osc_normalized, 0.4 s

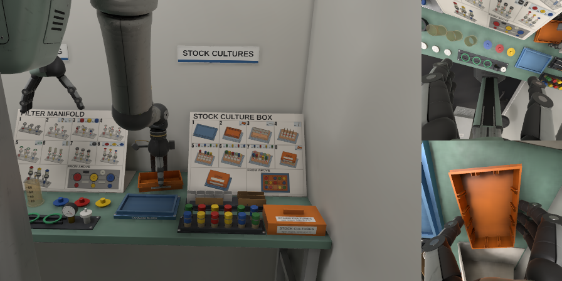R 585 -291 39, -1 0 -100, 100 1 -1, 93, tips 0 -59 145, 23 51 146, 0 51 146, -23 51 146. L 485 13 334, 0 0 -100, 0 -100 0, 126, tips 0 76 145, 23 -74 147, 0 -74 147, -23 -74 147. Base. Camera -487 -269 529, 93 -18 -32, -19 -98 1

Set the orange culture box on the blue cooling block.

[0.001, 0.003, 0.026, 0.000, 0.000, 0.000, -0.21, 0.000, 0.082, 0.005, 0.000, -0.060, -0.001, 0.000, -0.062, -0.002, 0.000, -0.063, -0.002, 0.000, 0.000, 0.000, 0.000, 0.000, 0.000, -1.00, 0.000, 0.000, 0.000, 0.000, 0.000, 0.000, 0.000, 0.000, 0.000, 0.000, 0.000, 0.000, 0.000, 0.000, 0.000]
